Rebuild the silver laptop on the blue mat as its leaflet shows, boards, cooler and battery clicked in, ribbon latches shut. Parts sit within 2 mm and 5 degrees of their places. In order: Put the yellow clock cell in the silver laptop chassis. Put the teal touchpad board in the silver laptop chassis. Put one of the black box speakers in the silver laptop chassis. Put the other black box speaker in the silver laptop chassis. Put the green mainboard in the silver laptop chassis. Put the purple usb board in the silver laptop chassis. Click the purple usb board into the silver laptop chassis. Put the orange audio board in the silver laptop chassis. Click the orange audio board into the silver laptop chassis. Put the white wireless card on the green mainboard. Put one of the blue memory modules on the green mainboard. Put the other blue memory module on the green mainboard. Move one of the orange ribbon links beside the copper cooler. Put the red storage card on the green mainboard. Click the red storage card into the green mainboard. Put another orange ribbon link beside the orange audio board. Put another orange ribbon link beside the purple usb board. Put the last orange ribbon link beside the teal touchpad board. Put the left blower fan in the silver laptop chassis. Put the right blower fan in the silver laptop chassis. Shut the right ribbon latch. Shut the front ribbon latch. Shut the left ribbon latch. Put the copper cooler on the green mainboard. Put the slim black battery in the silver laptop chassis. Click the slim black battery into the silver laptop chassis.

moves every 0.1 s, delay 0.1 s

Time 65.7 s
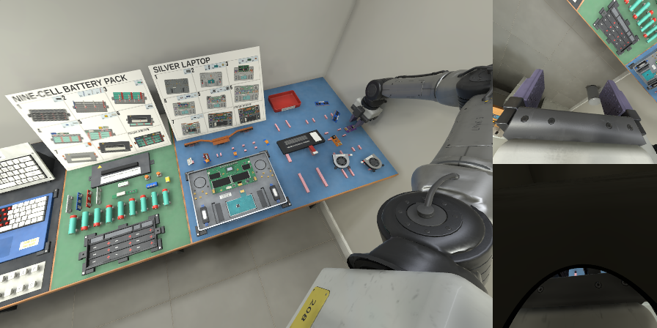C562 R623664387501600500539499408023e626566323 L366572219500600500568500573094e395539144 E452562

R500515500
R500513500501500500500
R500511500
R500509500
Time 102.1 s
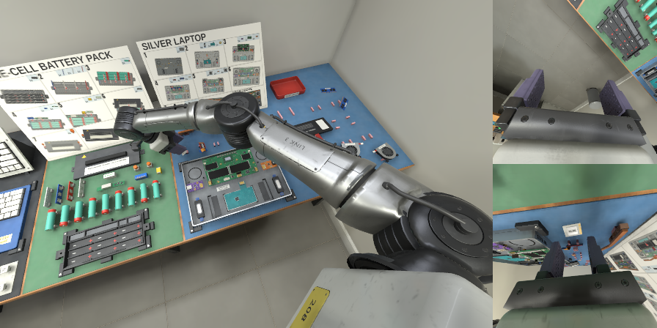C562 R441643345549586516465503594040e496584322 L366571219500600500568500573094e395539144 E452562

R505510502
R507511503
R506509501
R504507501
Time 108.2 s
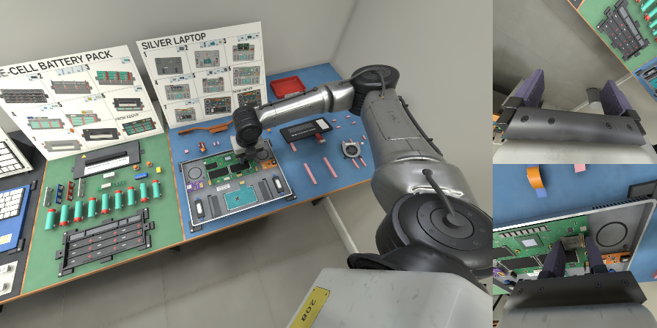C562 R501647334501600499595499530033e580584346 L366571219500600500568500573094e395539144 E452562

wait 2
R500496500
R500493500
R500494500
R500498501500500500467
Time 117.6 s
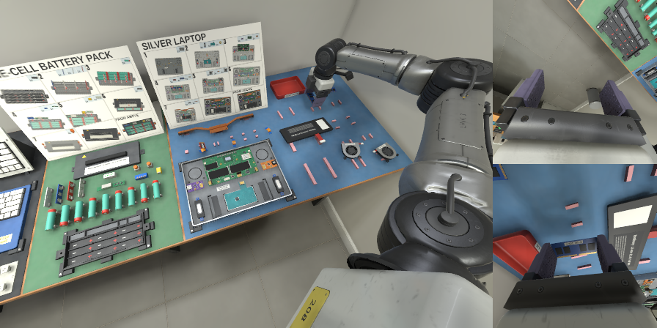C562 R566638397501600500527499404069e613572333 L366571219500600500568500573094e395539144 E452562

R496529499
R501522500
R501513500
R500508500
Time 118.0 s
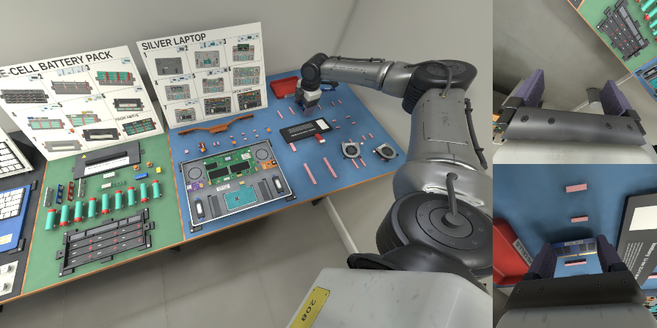C562 R562649396504600501534499406069e608575336 L366572219500600500568500573094e395539144 E452562

R500506500
R500504500
hold
hold
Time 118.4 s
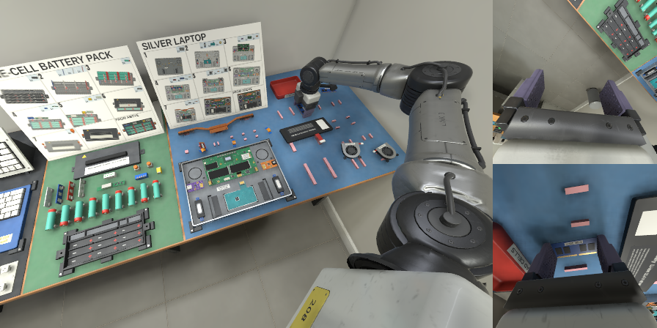C562 R562652396504600501534499406069e608575337 L366571219500600500568500573094e395539144 E452562

hold
R500500500500500500510
R500500500500500500507
hold
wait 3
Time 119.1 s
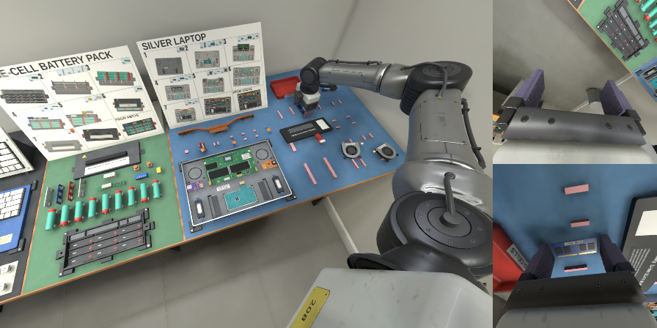C562 R562652396504600501534500406076e608575337 L366571219500600500568500573094e395539144 E452562

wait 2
R500489500
R500477500500498500500
R500469500500491500500
R500471500500482500460
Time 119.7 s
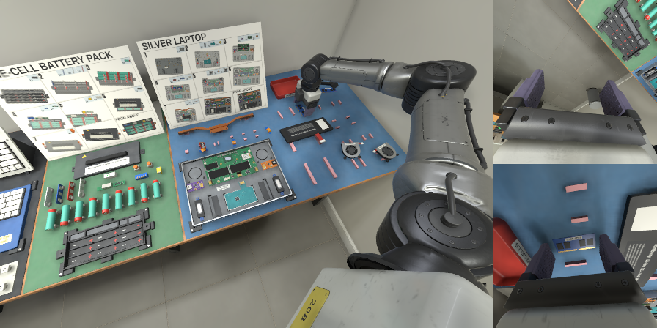C562 R561648396503600501535500406076e609574336 L366571219500600500568500573094e395539144 E452562

R500482500500471500460
R500493500499463500460
R500500500499460500460
R499500501500459501460
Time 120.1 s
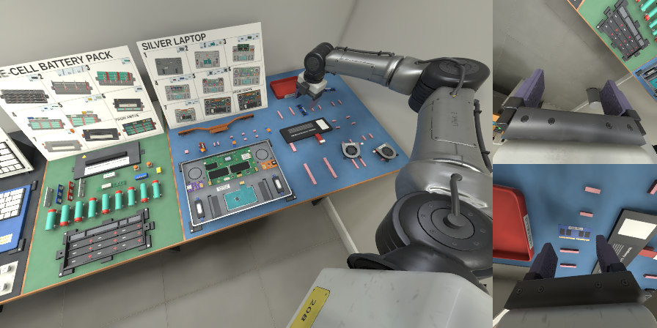C562 R562640396503600502567499426061e611572335 L366572219500600500568500573094e395539144 E452562

R500500501500459501468
R500500500499459500500
R500500500499459500500
R499500500500459500500
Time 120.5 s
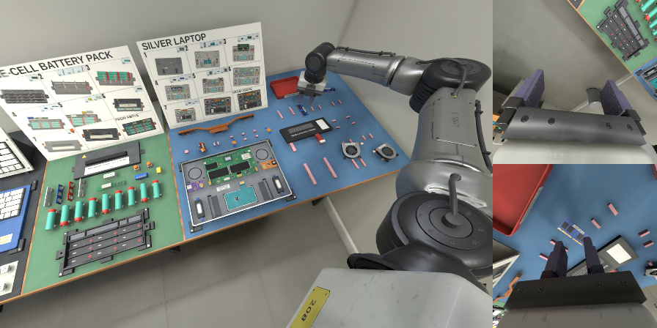C562 R562640396501600502597500475025e611572335 L366572219500600500568500573094e395539144 E452562

R500500500500459500500
R500501500500459500500
R500500500500459500500
R500500500500459500500
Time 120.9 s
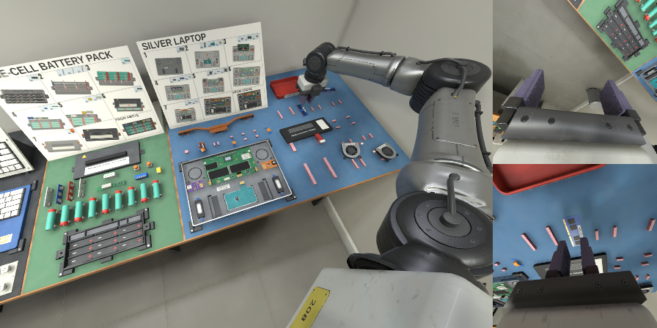C562 R561640396500600502594500533020e612572334 L366571219500600500568500573094e395539144 E452562

R500500500500459500500
R500500500499459500500
R500500500499458500500
R500500500500458500500
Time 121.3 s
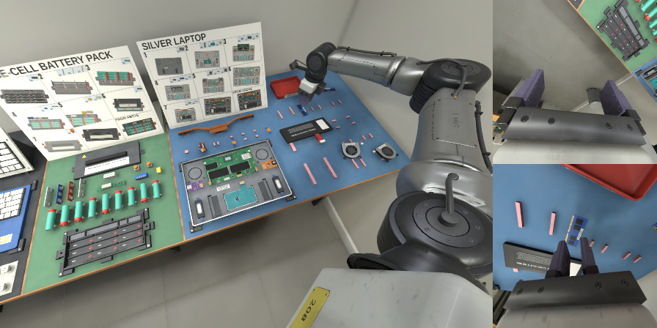C562 R561640396499600501560500580020e612573334 L366571219500600500568500573094e395539144 E452562

R500500500500459500500
R500500499500459500500e500498501
R500500499500459500500
R500499500501459500500
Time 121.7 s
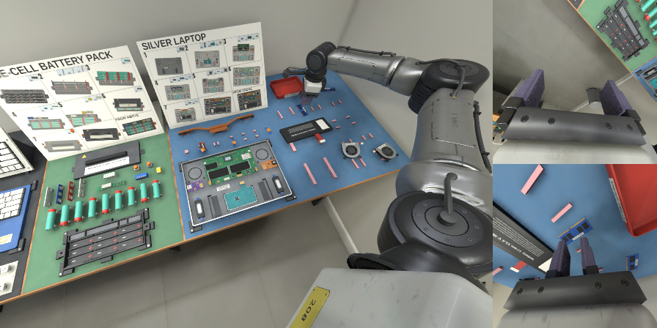C562 R561640396499600499506501600020e611573335 L366571219500600500568500573094e395539144 E452562

R500500500500459499500
R500500500500458499500
R500501500500458500500
R501500500500459500500
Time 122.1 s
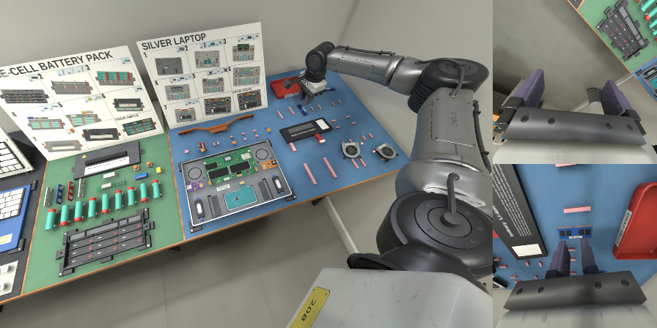C562 R561640396500600499449501586020e611573335 L366572219500600500568500573094e395539144 E452562

R501500500501459500500
R500500501501459500500
R500500500500459500500
R500500500500459500500
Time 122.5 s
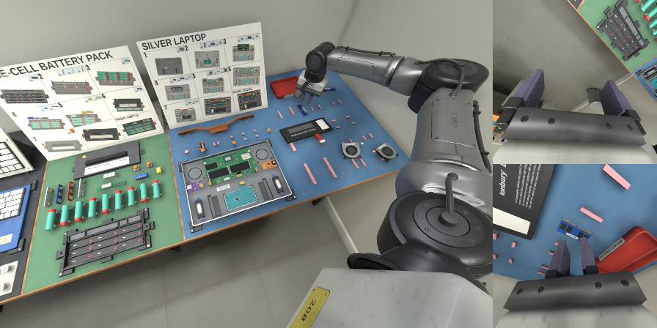C562 R562640396500600500410500543020e611573335 L366572219500600500568500573094e395539144 E452562

R500500500500461500500
R500500500500465501500e501496501
R500502500500470501500
R500504501500477500500
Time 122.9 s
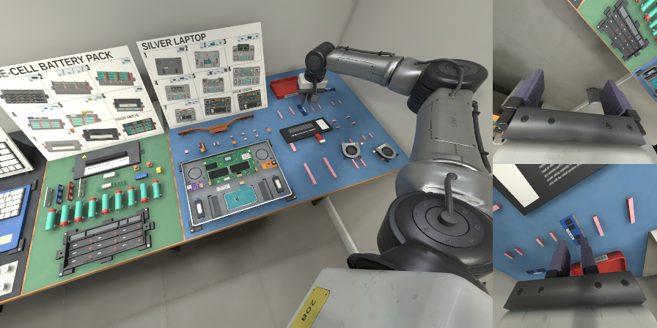C562 R562640396500600499401500490020e611573335 L366571219500600500568500573094e395539144 E452562

R500510500500485499500
R500512500500493500500
R500509500
hold
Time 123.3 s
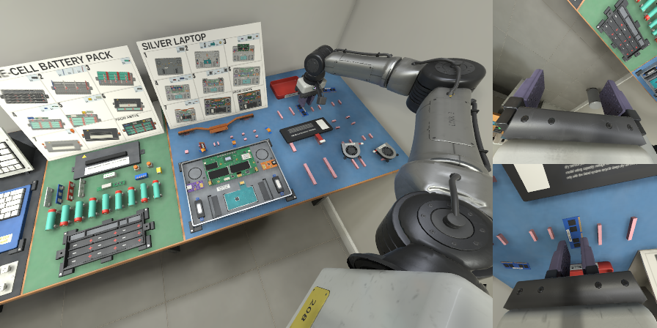C562 R561643396500600499406500466020e610573335 L366571219500600500568500573094e395539144 E452562

hold
hold
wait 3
R500506500501499500500
R500512499
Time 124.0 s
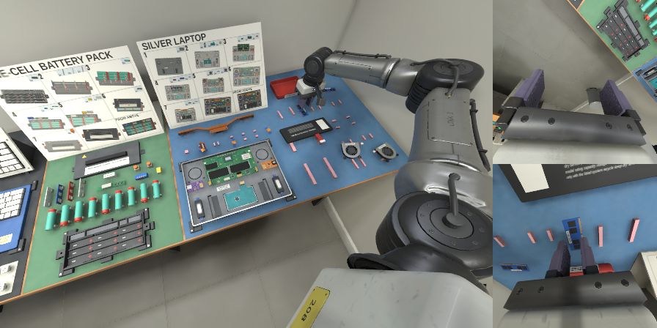C562 R561644396500600499406500466020e610573335 L366571219500600500568500573094e395539144 E452562

R500515499
R500514500
R500511500
R500509500
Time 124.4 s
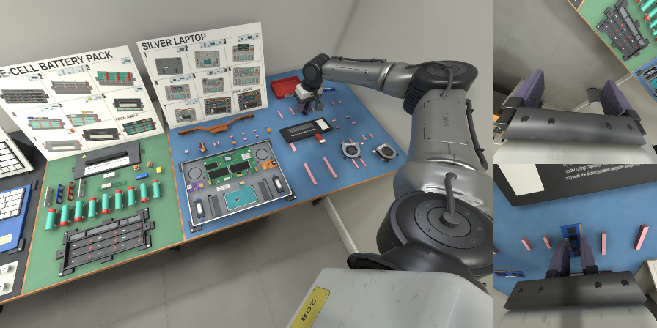C562 R561650396500600500406500466020e609575336 L366571219500600500568500573094e395539144 E452562

R501508500
R500507500
R500505500
hold
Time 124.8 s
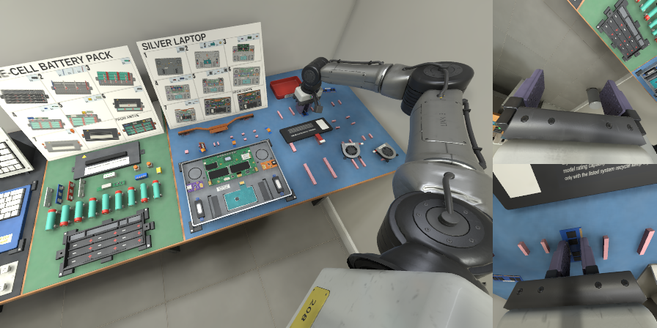C562 R561652396500600500406500466020e608575336 L366572219500600500568500573094e395539144 E452562

hold
R500504499500500500490
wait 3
R500505499
hold
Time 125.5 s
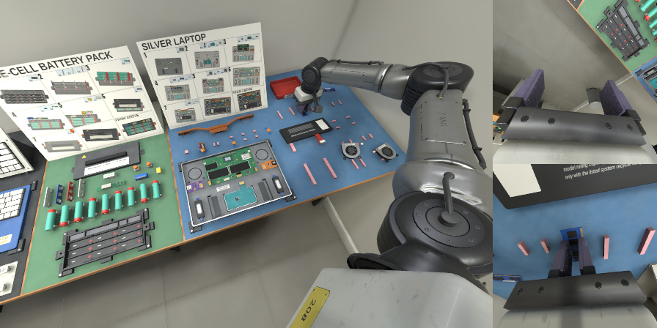C562 R561652396500600500406500466013e608575336 L366572219500600500568500573094e395539143 E452562

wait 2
R500502499
R500498499
R500494499
R501489499
R501487500
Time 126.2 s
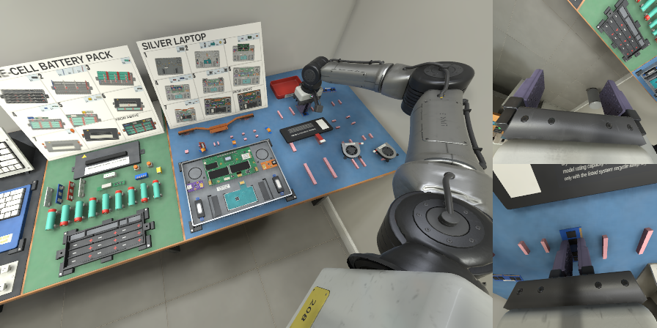C562 R561651396500600500406500466012e609575336 L366571219500600500568500573094e395539144 E452562

R500487500
R499488500
R498488499
R493489494500504500500
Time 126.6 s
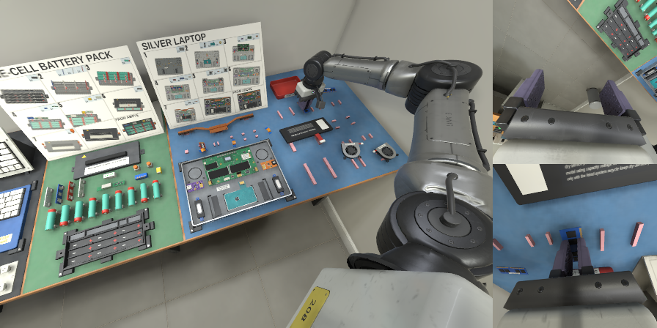C562 R562646396500600500406500466012e610574335 L366571219500600500568500573094e395539144 E452562

R487491488500508500500
R478495480500512500500
R472498475500515500500
R469500472500516500500
